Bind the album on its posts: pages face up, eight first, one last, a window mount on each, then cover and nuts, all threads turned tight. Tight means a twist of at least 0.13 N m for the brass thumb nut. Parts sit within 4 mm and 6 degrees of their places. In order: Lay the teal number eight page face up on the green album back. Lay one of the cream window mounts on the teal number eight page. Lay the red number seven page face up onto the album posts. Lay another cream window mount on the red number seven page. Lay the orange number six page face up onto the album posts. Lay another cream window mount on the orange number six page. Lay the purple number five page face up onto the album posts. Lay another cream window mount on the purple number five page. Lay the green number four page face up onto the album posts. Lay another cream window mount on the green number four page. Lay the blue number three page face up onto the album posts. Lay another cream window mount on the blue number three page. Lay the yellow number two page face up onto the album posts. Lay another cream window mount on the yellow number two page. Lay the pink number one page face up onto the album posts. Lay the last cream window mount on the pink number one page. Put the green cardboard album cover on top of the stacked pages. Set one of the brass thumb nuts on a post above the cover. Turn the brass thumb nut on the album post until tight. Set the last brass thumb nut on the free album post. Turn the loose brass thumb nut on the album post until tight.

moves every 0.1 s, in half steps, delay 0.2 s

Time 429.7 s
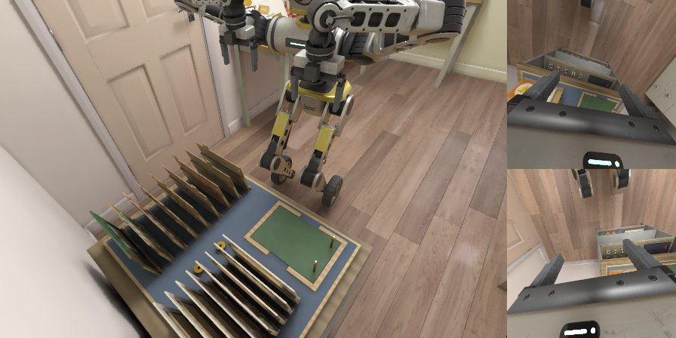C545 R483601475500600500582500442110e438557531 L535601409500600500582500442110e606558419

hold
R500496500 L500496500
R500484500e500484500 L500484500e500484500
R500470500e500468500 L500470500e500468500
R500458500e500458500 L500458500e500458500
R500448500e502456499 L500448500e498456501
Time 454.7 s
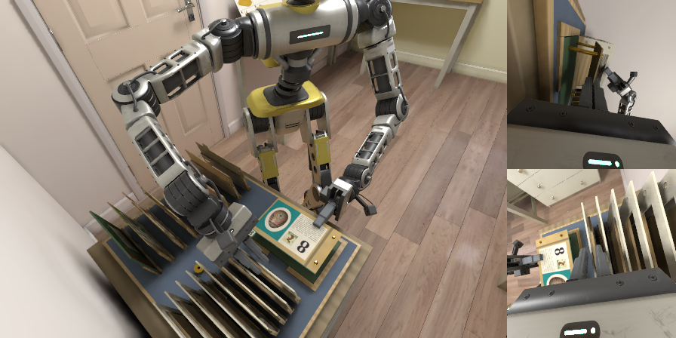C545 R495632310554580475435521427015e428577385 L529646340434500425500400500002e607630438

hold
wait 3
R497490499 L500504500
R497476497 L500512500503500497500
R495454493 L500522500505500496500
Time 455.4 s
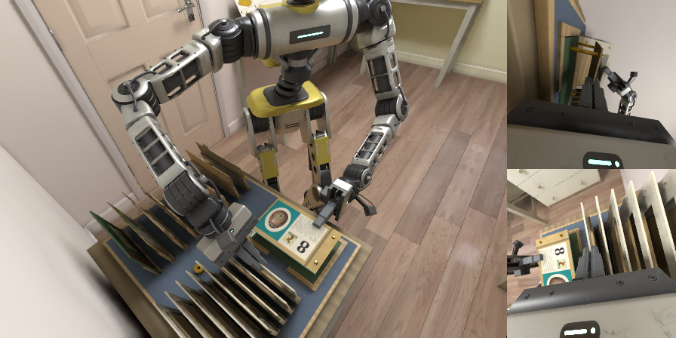C545 R495631310554580475435521427002e428576385 L529646340434500425500400500002e606630438

R493434492 L502526499507500495510
R493420492502500499500 L500522500505500496509
R493418494506502498500 L500516500503500497500
R503434503510502494500
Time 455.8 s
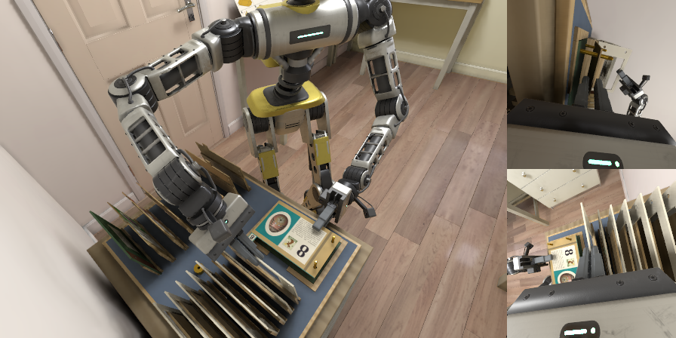C545 R493618309554580475435521427002e428572385 L529651340434505425497400496011e606630438

R511454513516502492500 L500502500
R520476524523502487500
R526492533528502485500
R529502536530504484500
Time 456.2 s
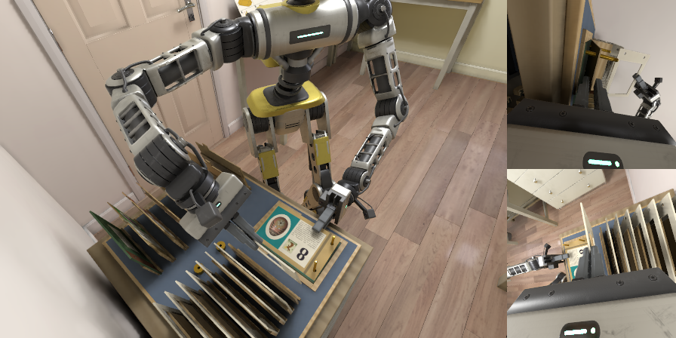C545 R496607312560578486436537432002e429570384 L529652340434506425497400496011e606630437

R531504537530504484500 L501500502
R531502537531504481500 L502500510
R531502537531504481500 L506500521
R529502536532504483500e505504496 L511494534
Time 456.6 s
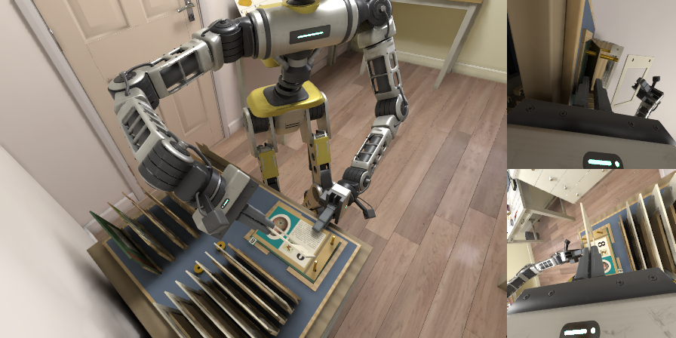C545 R502608319569573499440556443002e430572383 L529652341434506425497400496011e606630438

R530500538532502483500 L516484541
R529500536530502482500 L516462537
R528502534530504484500 L515442527499500503526
R527500530527504485500 L508438514494500513500
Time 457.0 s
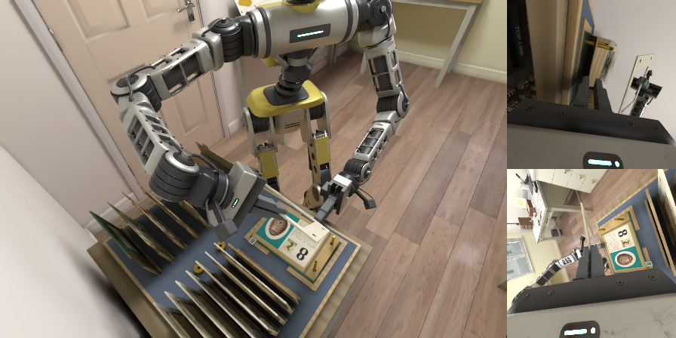C545 R508608327577562514447575460002e431574383 L532648349434506425496400496011e612631446

R523498527523502487500 L503446507489498521500
R515500518516502492500 L500454504485496527500
R509500512510502494500 L497458503484496532500
L497462503483496534500e469516510
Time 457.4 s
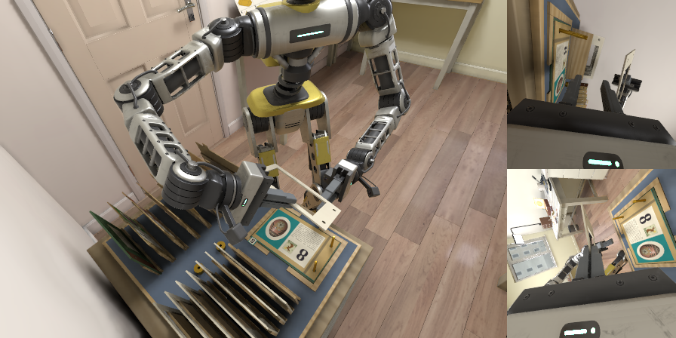C545 R513608333583552522454585475002e431576383 L533636351435491424510401503037e611633450

L499462503482496532500e470514505
L500464504482496532500
L500464504484496532500
R500500500 L501474504488498524500
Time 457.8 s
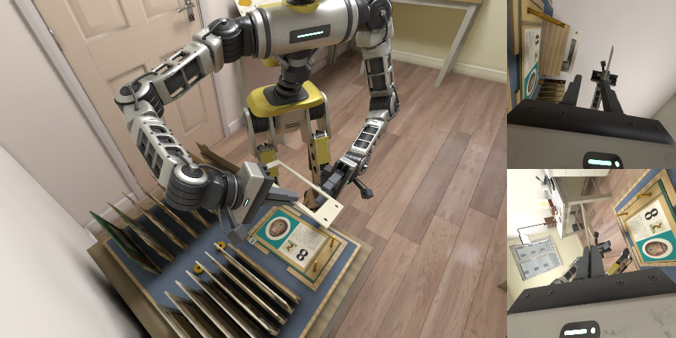C545 R513608334584550522455586477002e431577383 L533628352443466425534407516037e604636452

L501482502491498514500
L501492502495498508500
L498498501499500503500
hold
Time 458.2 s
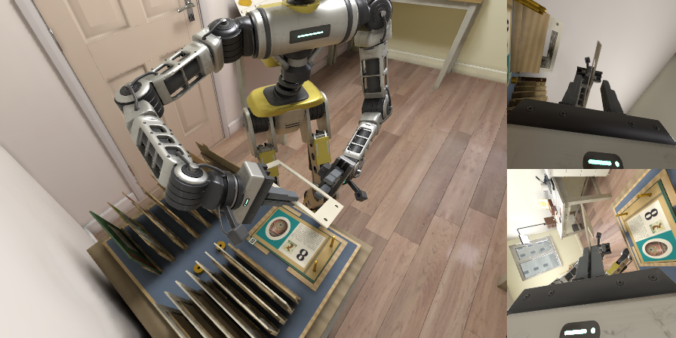C545 R513608334584550522455586477002e431577383 L533624352449454427545414523037e600637452

hold
L496496495
L493490488
L488484479
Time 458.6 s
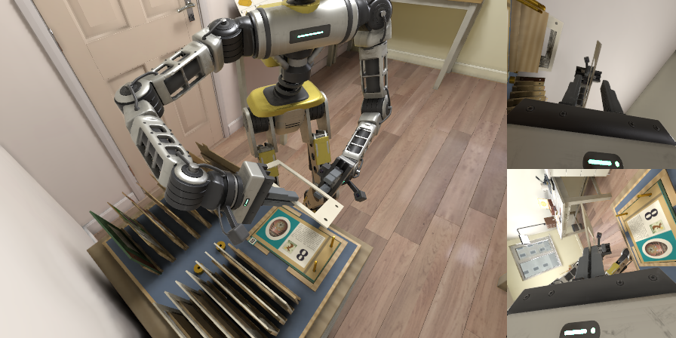C545 R513608334584550522455586477002e431577383 L532623352449454427545414522037e599637452

L484480474
L484482476
L490488485
L495494493
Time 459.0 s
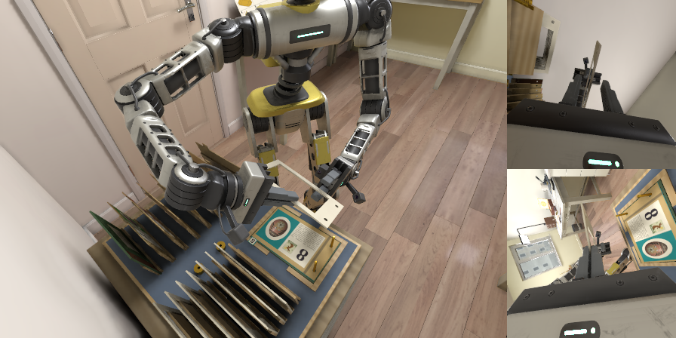C545 R513608334584550522455586477002e431577383 L529620347449454427545414522037e597636447

hold
hold
L500500500500500500464
hold
hold
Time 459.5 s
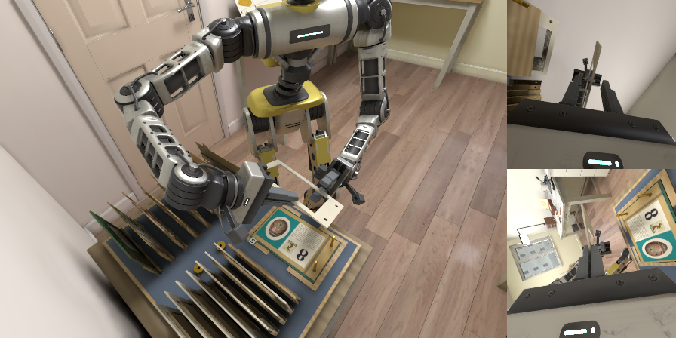C545 R513608334584550522455586477002e431577383 L529619346449454427545414522037e596636446

hold
R500500500500500500522
hold
hold
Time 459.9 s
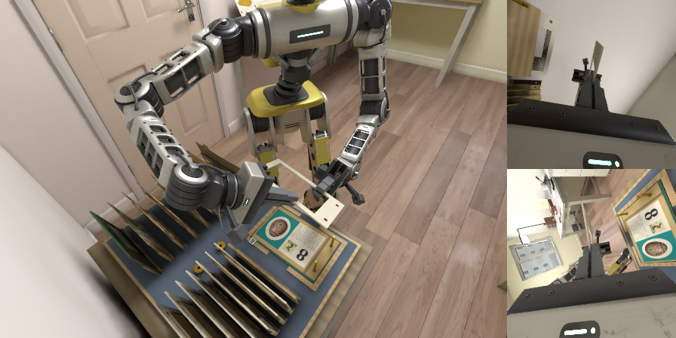C545 R513608334584550522455586477017e431577383 L529619346449454427545414522003e596636446

hold
R497498499
R486492497
R470484494 L500502500
R446478493495498504500 L499506498501500497500
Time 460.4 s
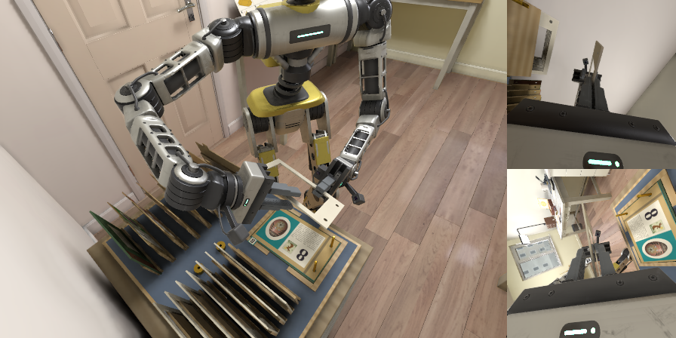C545 R513607334584550522455586477024e430577384 L529619346449454427545414522003e596636446

R425478495488496509500 L500512496503502492500
R410484505482494514500 L500524494505502485500
R404492511475494518500 L500534494507502480500
R399498515471494520500 L499544492511502474500
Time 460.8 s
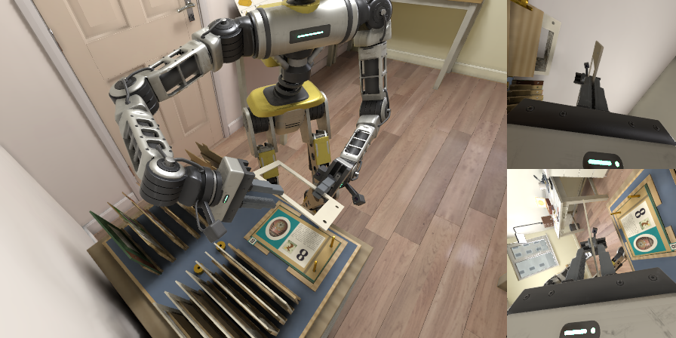C545 R500603332581555521452583471024e425573388 L529621346447458427542412521003e598636446

R399500515471492520500 L500552489514502471500
R399498515471492520500 L501554487514504469500
R399498515470492522500 L501554487514504469500
R397502516472492522500 L502550489513502472500
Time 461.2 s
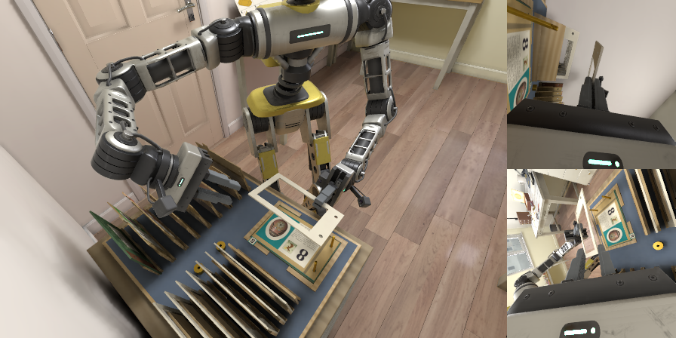C545 R478602336571569511443567453024e415569399 L528631344439475425524404512003e603633443

R399508515473494519500 L503542492510502477500
R399520515477494518500 L502528495507502484500
R399534515479494517500 L501516497505500490500
R399542515480496514500 L499508498502500495500
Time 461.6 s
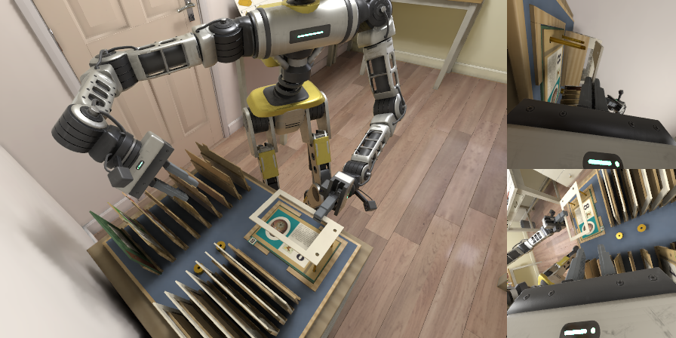C545 R456603339560580498437546437024e408567412 L529641341434494425505400504003e607631440

R401546517481496512500
R409548514483496511500
R421548511485496512500
R447540507490498508500
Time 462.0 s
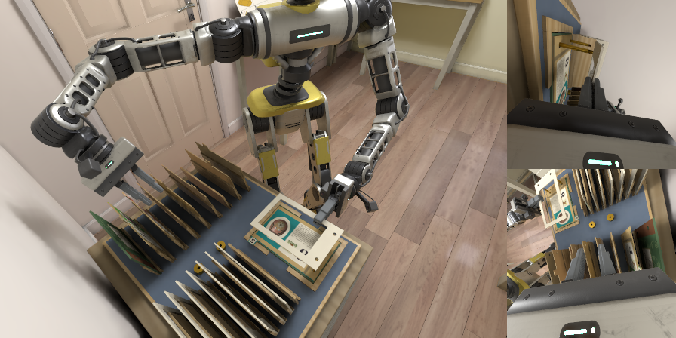C545 R434613342552585488435529430024e405565422 L529642341434497425502400502003e607630439

R474528504495498504500
R492516501
hold
R500500500
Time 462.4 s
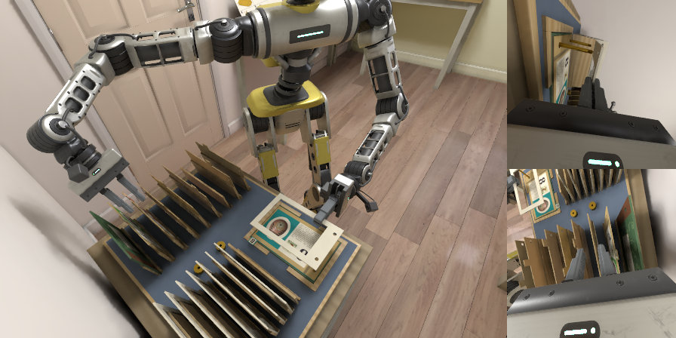C545 R424620344548586483436522427024e405564424 L529642341434497425502400502003e607630440

hold
hold
R506506498 L500502500
R511516496498500501500 L500504500502500499500
R517530494 L500508500
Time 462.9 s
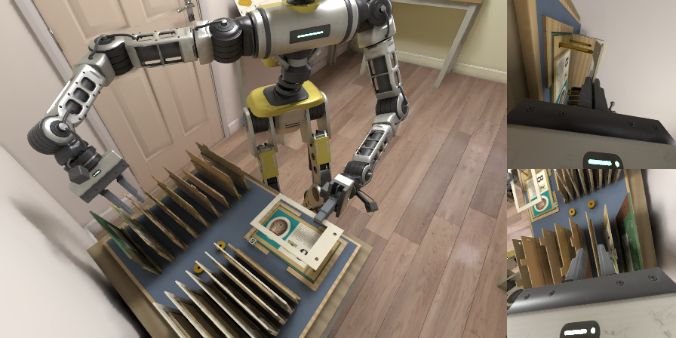C545 R424621344548586483436522427024e405564424 L529642341434497425502400502003e607630440

R521542492 L500512500
R524544491 L498514501501500497500
R522540491 L499514498
R518530495 L500510500502500499500
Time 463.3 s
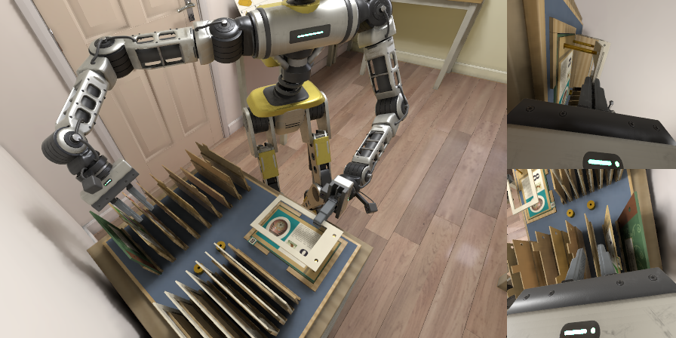C545 R429629342547586483436521426024e405565422 L529645341434498425501400501003e607631439

R509518496500502500500 L500506500
R504508499
hold
hold
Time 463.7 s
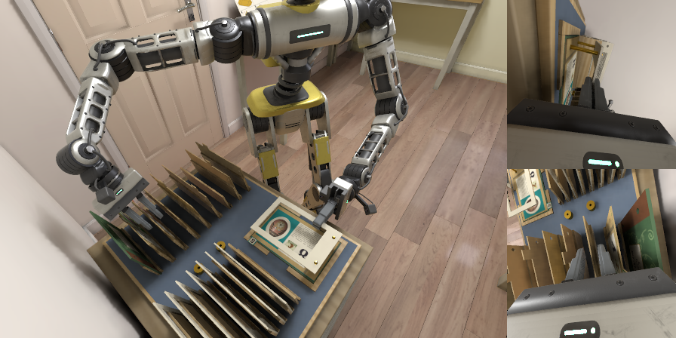C545 R431633341547586483435521427024e406566420 L529646341434499425501400500003e607631439

R500498500500500500476
hold
hold
R500500500
hold
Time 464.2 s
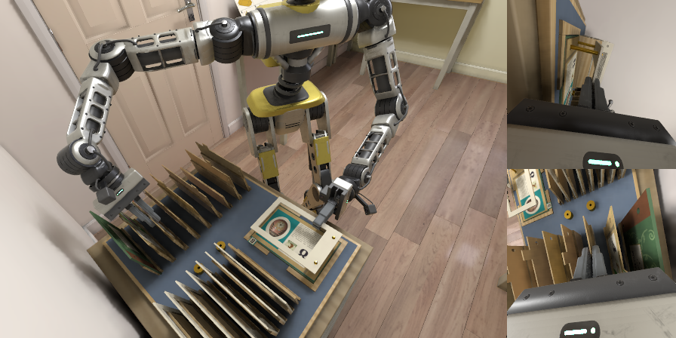C545 R431633341547586483435521427001e406566420 L529646341434499425501400500003e606631439

hold
R501492497 L500506500501500497500
R503478492 L500512500503500497500
R508458482 L500522500505500496500
R511440474 L500528500507500495510
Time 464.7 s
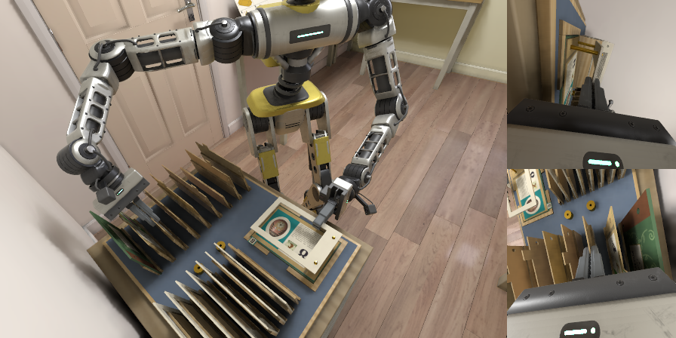C545 R431632341547586483435521427002e406566420 L529647341434500425500400500003e607630439

R514424469 L500524500507500495508
R514414465 L500514500503500497500
R517408461 L500508500
R518408463
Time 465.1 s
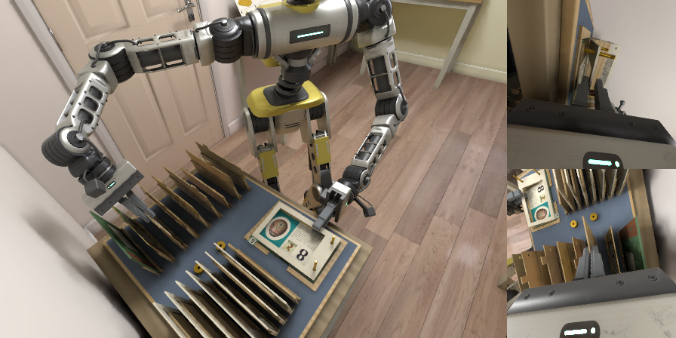C545 R434618335547586483435521427002e407567416 L529652341434506425497400495011e606630438

R521414466e521492453 L500500500e498500501
R525422469503500497500e523486453 Le503496497
R539442479508502493500
R557468493513502489500 L501500502
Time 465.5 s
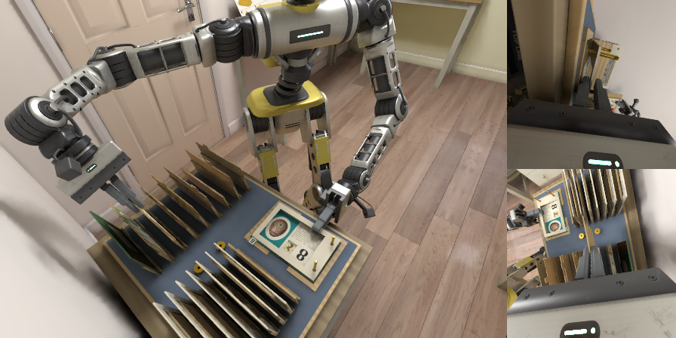C545 R438599327548586483435521427002e411566406 L529652341434506425496400496011e606630438

R575494505517502483500 L502500510
R587512516521504477500 L505498519
R596524521522504474500 L510494531
R597526523525504475500 L509484541
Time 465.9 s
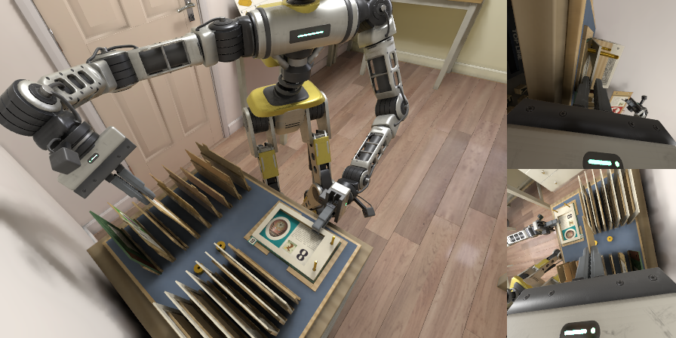C545 R452593326556582491437536431002e414566401 L529652342434506425496400495011e607630440

R597526523525504475500 L512462536
R597526523525504475500 L510442526497502503526
R596526521525506475500 L503440518491504510500
R596524521524506474500 L495444515484504515500
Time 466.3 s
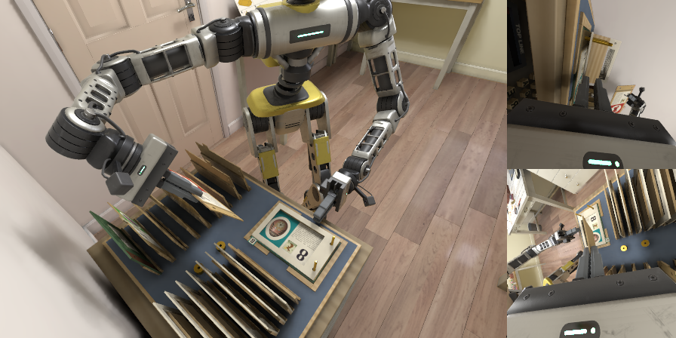C545 R473599331570571503443559442002e416569398 L531646350434506425496400496013e613631447

R594524522524504474500e514516482 L487450511480506521500
R591522520525504475500e516514481 L485456512477508524500
R584520517522504479500 L485460512475508525500
R570518514517504483500 L484458515475508525500
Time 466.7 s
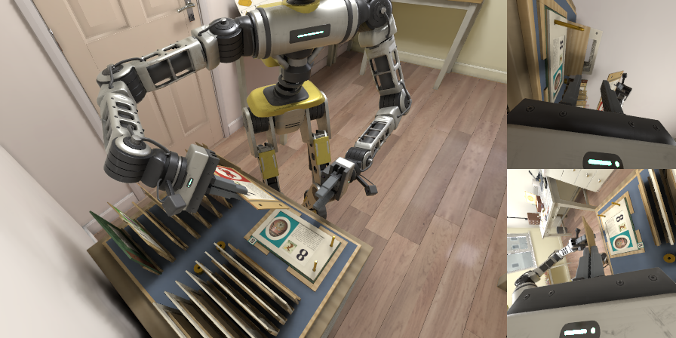C545 R493604336583555513455578457002e419573394 L530635353432488428509401508037e612632448

R549512511512502487500 L484458515475508525500
R528506506507502491500 L485462512477508524500
R511504502 L490470508481506518500
L494480507487504511500
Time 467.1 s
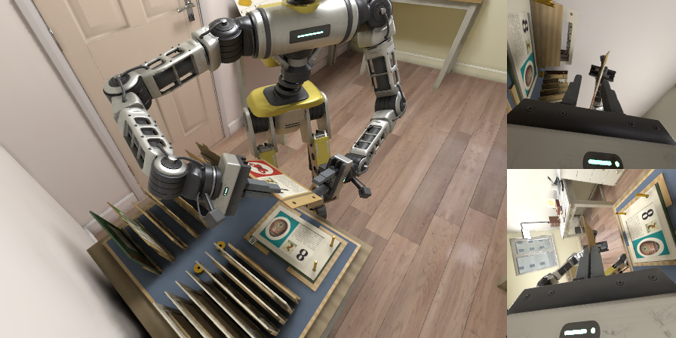C545 R507608339589542516464588468002e422577392 L527625356432460438530408526037e607633446

L497490503
R500500500 L498496501499500503500
L500500500
hold
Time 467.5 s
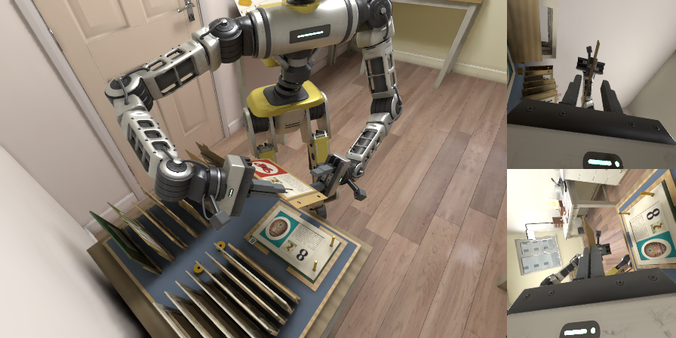C545 R508608339589542516465588469002e422577392 L526622357434453442535412531037e605634445

L500500500
L494496496
L489492489
L480484482
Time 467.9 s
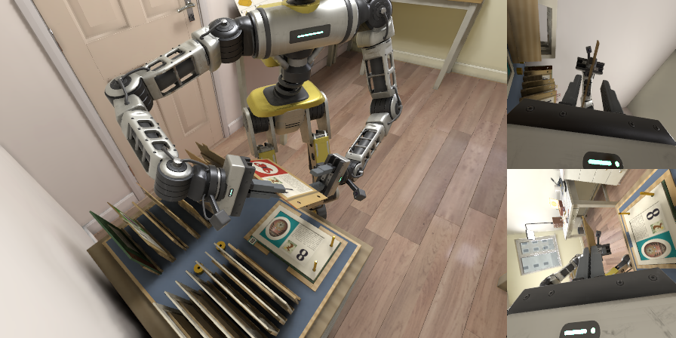C545 R508608339589542516464588469002e422577392 L526622357434453441535412531037e605634445

L474478478
L478480481
L486488486
L495494491
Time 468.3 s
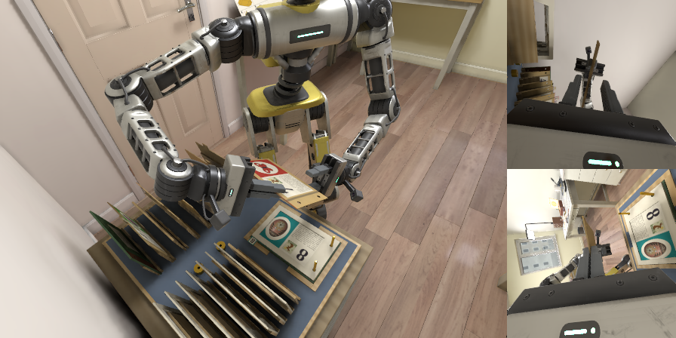C545 R508608339589542516464588469002e422577392 L521618353434453442535412531037e601633441

hold
hold
L499500503500500500464
hold
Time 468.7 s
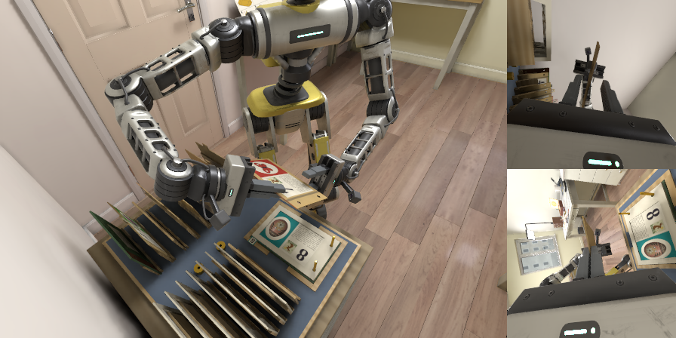C545 R508608339589542516464588469002e422577392 L520617352434453441535412531037e600633440

L500500500
hold
R500500500502500499513
hold
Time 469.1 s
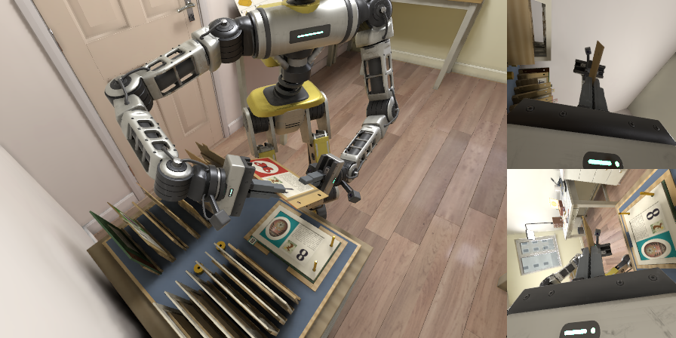C545 R508608339589542516464588469002e422577392 L520617352434453442535412531002e600633440

hold
hold
R498500501
R489496498
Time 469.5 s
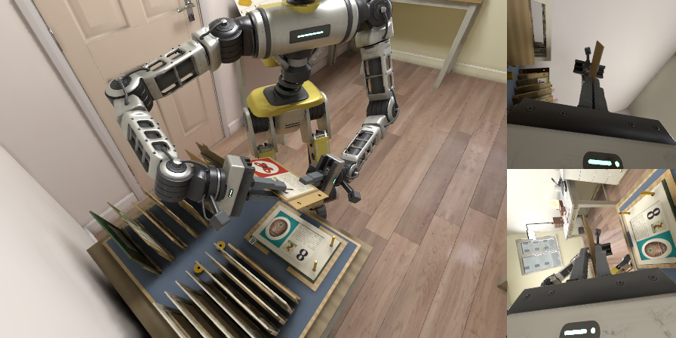C545 R508608339589541516465588469015e422577392 L520617352434453441535412531002e600633440

R477488496 L500502500
R458480491498500501500 L501506497501498497500
R444474487496500501500 L504514494505498496500
R446476482491500505500 L508526488511496489500
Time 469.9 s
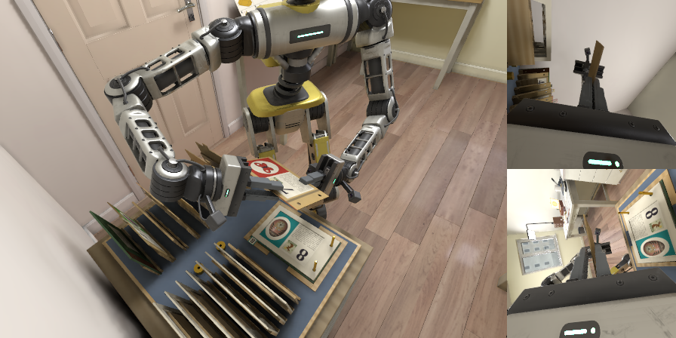C545 R504606338589542517465588469015e421576393 L520617352434453441535412531002e600633440

R458482475487498511500 L512538482516496485500
R473492470481498518500 L517548476518494480500
R483498468474498521500 L520556473521492477500
R487500466472498522500 L520560475525492475500
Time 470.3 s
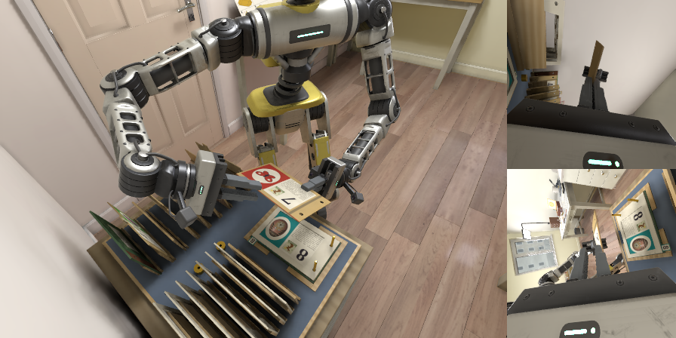C545 R493602333586550513458582460015e420573393 L522625348432467435524406522002e603632441

R489500466472498522500 L520560475526492477500
R489500466472500522500 L519552478522492479500
R488500464472500522500 L516544481517494483500
R486508463473498523500 L512530487512496487500
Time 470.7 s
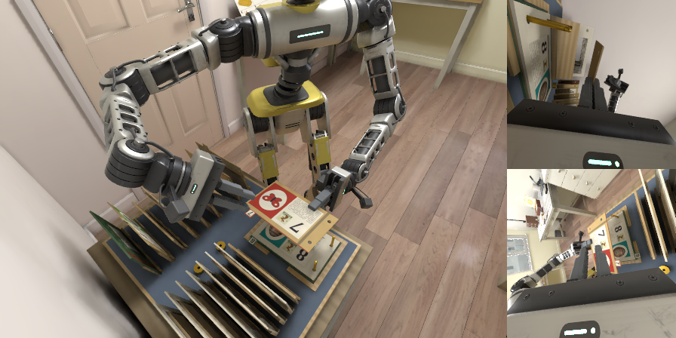C545 R491602327577563503448566446015e421571392 L526636343432489427509401508002e607631440

R485520461473498523500 L507520491508498493500
R482544458472500522500 L503508497503498497500
R479566457474500521500
R482578458476498520500
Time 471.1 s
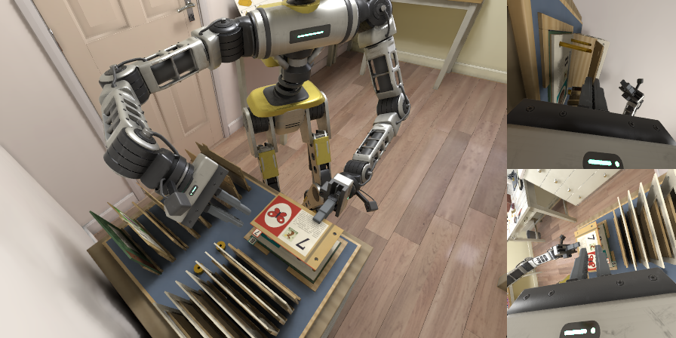C545 R487606317564576487438541433015e423570390 L529643340434500425500400500002e608630439

R487574460479498517500
R494556472487500509500
R501534485493500505500
R502516493497500503500
